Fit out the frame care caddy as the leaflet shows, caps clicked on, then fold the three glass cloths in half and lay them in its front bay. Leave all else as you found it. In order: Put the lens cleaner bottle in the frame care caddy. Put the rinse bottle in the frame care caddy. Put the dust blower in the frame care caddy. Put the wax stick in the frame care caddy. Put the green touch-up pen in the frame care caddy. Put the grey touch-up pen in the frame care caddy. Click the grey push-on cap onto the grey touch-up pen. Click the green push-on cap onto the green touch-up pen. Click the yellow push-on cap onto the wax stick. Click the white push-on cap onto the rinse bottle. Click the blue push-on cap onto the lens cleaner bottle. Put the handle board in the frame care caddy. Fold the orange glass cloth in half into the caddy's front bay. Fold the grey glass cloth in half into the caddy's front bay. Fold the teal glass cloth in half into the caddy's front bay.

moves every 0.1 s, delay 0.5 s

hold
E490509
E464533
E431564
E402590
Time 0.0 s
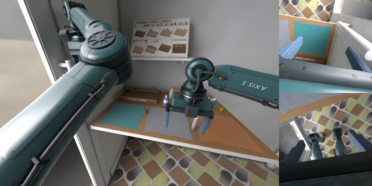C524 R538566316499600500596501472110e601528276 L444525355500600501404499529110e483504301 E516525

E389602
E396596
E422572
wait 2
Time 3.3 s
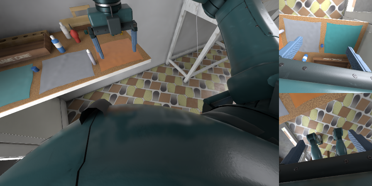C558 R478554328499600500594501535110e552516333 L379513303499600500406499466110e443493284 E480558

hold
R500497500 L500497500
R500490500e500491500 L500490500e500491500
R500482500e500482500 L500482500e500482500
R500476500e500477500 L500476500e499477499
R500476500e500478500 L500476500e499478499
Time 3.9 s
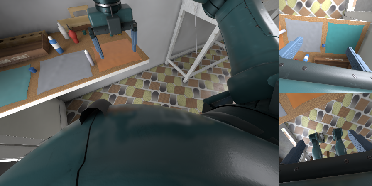C558 R478554328499600500594501534110e552516333 L379513303499600500406500466110e443493284 E480558

R500477500e500478500 L500477500e499478499
R500480500e500479500 L500480500e500480500
R500481500e500480500 L500481500e500481501
R500482500e500481500 L500482500e501481501
R500487500e501484501 L500487500e503483502
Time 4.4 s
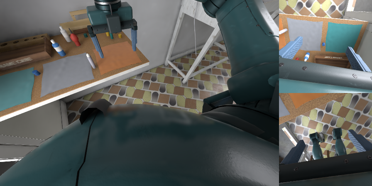C558 R478553328499600500594501535110e552514333 L379512303499600500406500467110e442491283 E480558

hold
hold
R500500500
hold
hold
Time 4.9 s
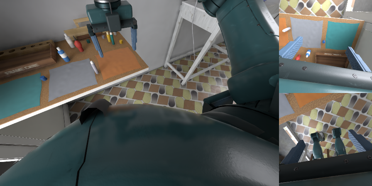C558 R478554328499600500594501535110e552516333 L379513303499600500406500466110e443492284 E480558

R508501499 L500499500
R518503498
R529504496
R537505495
R540506494
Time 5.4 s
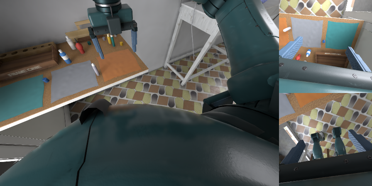C558 R478554328499600500594501534110e552516333 L379513303499600500406500466110e443493284 E480558

R540506494
R540506494
R540506494
R540506495e540505483
R540506495
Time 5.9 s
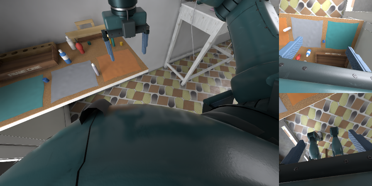C558 R492556326499600500594501534110e568519332 L379513303499600500406500466110e443493284 E480558

R540506494
R541506494499500500500
R540506494
R540506494
R540506495
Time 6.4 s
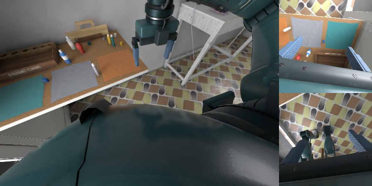C558 R514560323499600500594501534110e590523324 L379513303500600500406500466110e443493284 E480558

R540506495
R539506495
R539506494
R535505495
R529504496
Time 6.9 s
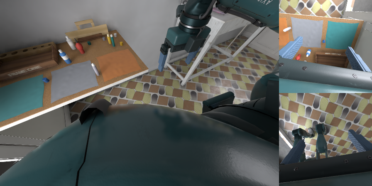C558 R536563320498600500594501534110e610529307 L379513303500600500406500466110e443493284 E480558

R521503497
R514502498
R507501499
hold
hold
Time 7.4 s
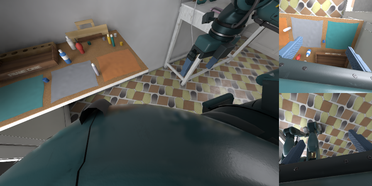C558 R556566318499600500594501534110e623533286 L379513303499600500406500466110e443493284 E480558

hold
L499501499499499501500
L496502497498498502500
L491504493496497503500
L486505489493495505500
L482506484490493508500
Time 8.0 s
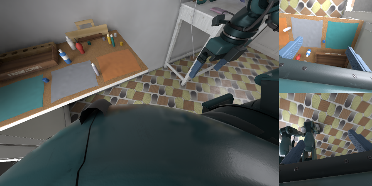C558 R561567317499600500594501534110e625534281 L379513303499600500406499466110e443493284 E480558

L480506481487491510500
L477505476485490512500
L474502472483489514500
L473498468480489517500
L474493465476488519500
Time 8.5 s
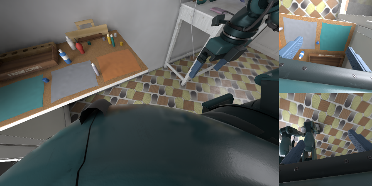C558 R561567317499600500594501534110e625534281 L373516299492599490409488460110e441496286 E480558

L477486464473488520500
L480478465471489521500
L485468468468490523500e496532508
L491459475465491524500
L498451485461492526500
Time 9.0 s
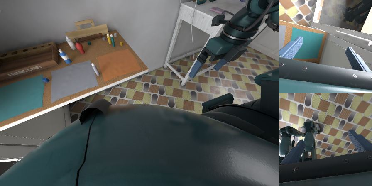C558 R561567317499600500594501534110e624534281 L359515283471584453428449454110e438507291 E480558

L506446499459493526500
L516443515457495525500e496543502
L526444534454496524500e499545499
L536450553451497524500e498550496
L544461571449497523500e496553492
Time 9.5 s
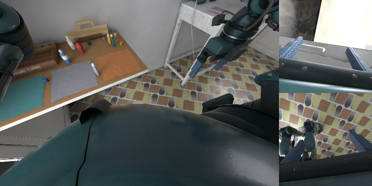C558 R561567317499600500594501534110e624534281 L353497268459524412467406490110e434525295 E480558

L553474580449493524500e492552487
L561487570454485528500e481549482
L562495541466475533500e465538479
L558497512480470538500e453523477
L553497494491471541500e446505478
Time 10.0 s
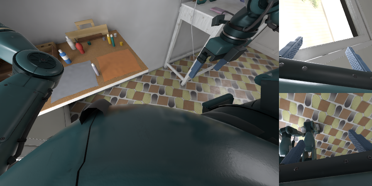C558 R561567317499600500594501534110e625534281 L368470289475433430507427568110e432550294 E480558

L546498485498473541500
L539500481503474541500
L532505483505474541500
L530515495505471542500
L531531516506465543500e456479467
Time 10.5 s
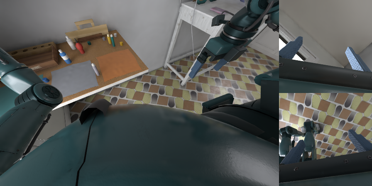C558 R561567317499600500594501534110e625534281 L399465308545413480495475597110e414566283 E480558

L530550539509460545500e462487464
L522565550513462547500e470494465
L510573550515468549500e475496466
L499576542515475550500e479498467
L490576532514482551500e481497467
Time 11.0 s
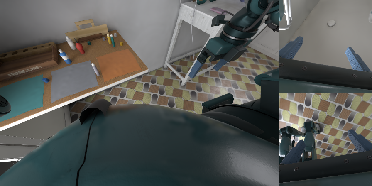C558 R561567317499600500594501534110e625534281 L420475308594478525467451580110e388555270 E480558

L483573523512488550500e483496467
L478569514510493549500e486495469
L477563506508497547500e488497469
L478557499506501545500e490495471
L479551495503504542500e491494473
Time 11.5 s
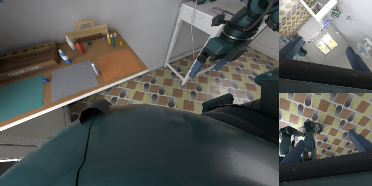C558 R561567317499600500594501534110e624534281 L423510329565535568494414551110e375553251 E480558

L481545491502506538500e493495474
L483539489500508534500e495495478
L486534487499508531500e496495480
L489529487499508527500e497495482
L492525487499508523500e497495482
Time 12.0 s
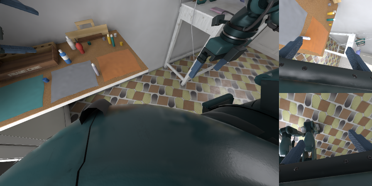C558 R561567317499600500594501534110e624534281 L411544332518561577563433539110e369551235 E480558

L493520488498507519500e498496486
L495516489498506515500e499496489
L497512491498506512500
L498509493499505509500
L498506495499503506500
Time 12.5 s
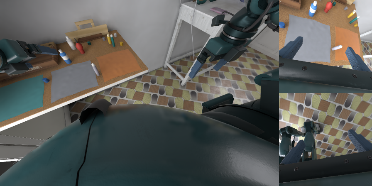C558 R561567317499600500594501534110e624534281 L404562326494564576594478526110e367548224 E480558

L499503498
hold
hold
hold
B502500500
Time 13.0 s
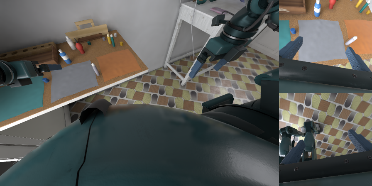C558 R561567317499600500594501534110e624534281 L402568321487564576599500517110e366547219 E480558

B511500500
B524500500
B537499500
B548499500
B556499500
B560499499
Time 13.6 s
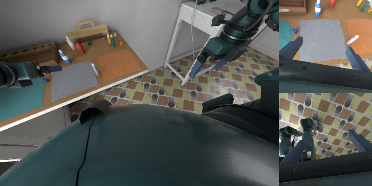C558 R561567317499600500594501534110e624534282 L402568321487564576599500517110e366547220 E480558

B563499499
B561499500
B557498500
B550498500
B540499500
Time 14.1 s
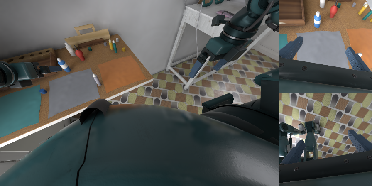C558 R561567317499600500594501534110e625534281 L402568321487564575599500517110e366547219 E480558

B529500500
B516500499
hold
hold
hold
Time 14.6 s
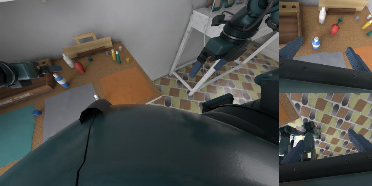C558 R561567317499600500594501534110e625534279 L402569321487565575599500517110e367547217 E480558

hold
hold
hold
E501500
E516490
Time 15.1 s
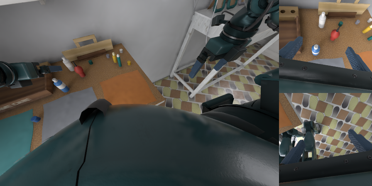C558 R561567317499600500594501534110e624534281 L402568321487564575599500517110e366547219 E480558

E545471
E579448
E604431
E614425
E604432
E575451
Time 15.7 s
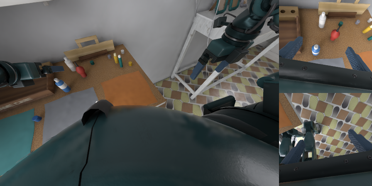C556 R566568312499600500596501528110e627535272 L407569326492564576599500511110e365548227 E484556

hold
hold
hold
hold
hold
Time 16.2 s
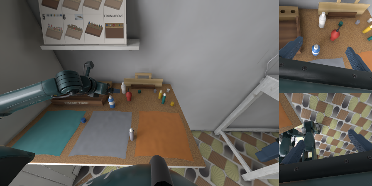C535 R598575262499600501597501475110e629542197 L468576356532564570591500458110e381555292 E514535

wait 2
L499505501500500500460
L498511503500500500460
L496518506500500500460
L495523507500500500460
L495525507500500500467
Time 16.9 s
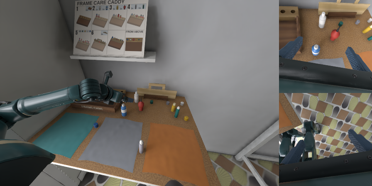C533 R599576256499600501595501469110e627542188 L476577357536564567588500453110e385555298 E518533

L495525507
L496525507
L497526507
L500525508
L501523507
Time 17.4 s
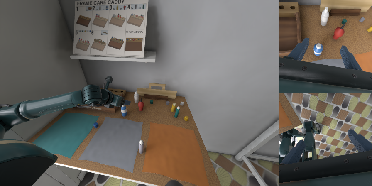C533 R599576256499600501595501469110e627542188 L474587360536564567588500453070e384557296 E518533

L502521506
L503518505
L503513504
L501508503
L500504501
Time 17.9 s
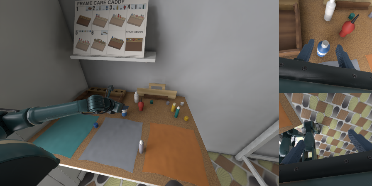C533 R599576256499600501595501469110e627542188 L473600364536564567588500453055e385562295 E518533

hold
hold
L500500500
L500500500500500500494
hold
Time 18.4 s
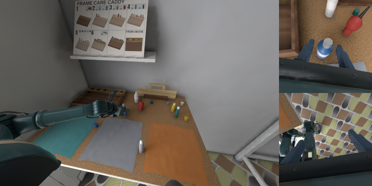C533 R599576256499600501595501469110e627542188 L474607366536564567588500453055e386565296 E518533

L500500500500500500494
L500500500500500500494
L500500500500500500494
L500500500500500500494
L500500500500500500494
L500500500500500500494
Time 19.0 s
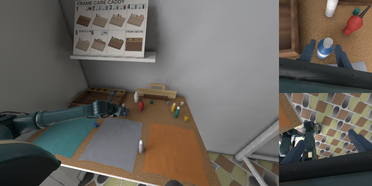C533 R599576256499600501595501469110e627542188 L474607366536564567588500453047e386565296 E518533

L500500500500500500494
hold
hold
L500500500500500500494
hold
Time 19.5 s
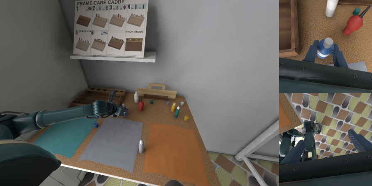C533 R599576256499600501595501469110e627542188 L474607366536564567588500453033e386565296 E518533

hold
L500491500
L500480500
L499469501
L497464502500499500500e497483503
L488470507500496500500e495484500
L478481513500493500500
L468492518500491500500
L462499521500489500500
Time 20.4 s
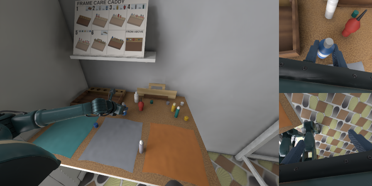C533 R599576256499600501595501469110e627542188 L474601366536564567588500453032e386562297 E518533

L460501523501489500500
L460501523501489500500
L460501522500488500500
L460501522500488500500
L460501522500488500500
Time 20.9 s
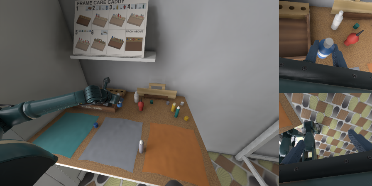C533 R599575256499600501595501469110e627542189 L463590372528565571593500463032e382556294 E518533

L460501522500489500500
L460501522500489500500
L459501522500488501500
L460501522500488501500
L460500522501488500500
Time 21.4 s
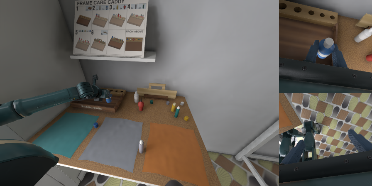C533 R599575256499600501595501469110e627542189 L441590385513564576599500484032e380554291 E518533

L461500521501489500500e504500506
L461500521500489500500e505501507
L460501521500488500500e507503510
L461501521500488500500
L465500518500490501500
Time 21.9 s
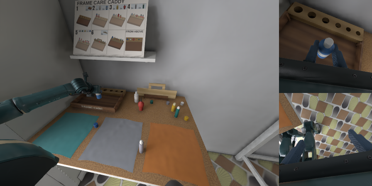C533 R599575256499600501595501469110e627542189 L419591397496565576600500506032e380554292 E518533

L471500515500492500500
L479500511501494500500
L486501507501496500500
L493500504
L498500501500499500500
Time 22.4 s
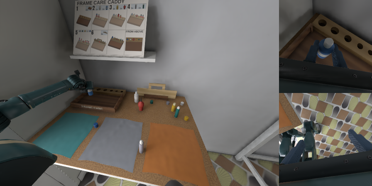C533 R599575256499600501595501469110e627542188 L398591408480565574596499527032e384556297 E518533

L500500500
hold
hold
B509500500
B524500500
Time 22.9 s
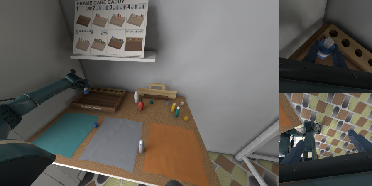C533 R599575256499600501595501469110e627542189 L389592412474564572594499534032e386557299 E518533

B535500500
B536500500
B525500499
hold
hold
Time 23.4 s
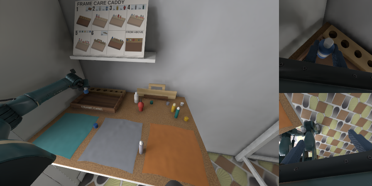C533 R600575256499600501595501469110e627543189 L389591413474564572594499535032e387557300 E518533

hold
hold
hold
hold
L499500503
